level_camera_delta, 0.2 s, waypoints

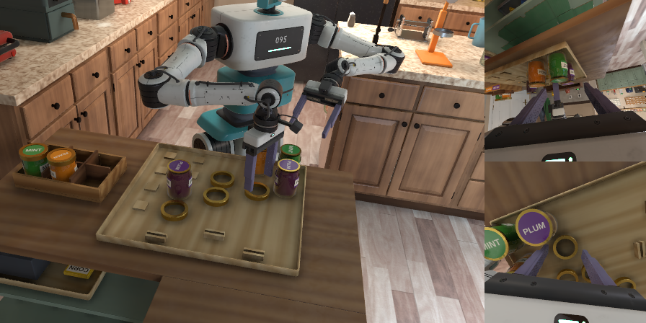R 99 678 963, 0 100 0, -60 0 -80, 85. L 246 589 1119, -41 47 -78, 89 0 -47, 95. Base. Camera 1636, 4 54 84, 100 -8 0

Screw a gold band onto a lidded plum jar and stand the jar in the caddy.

R499504500500501499500 L500500500
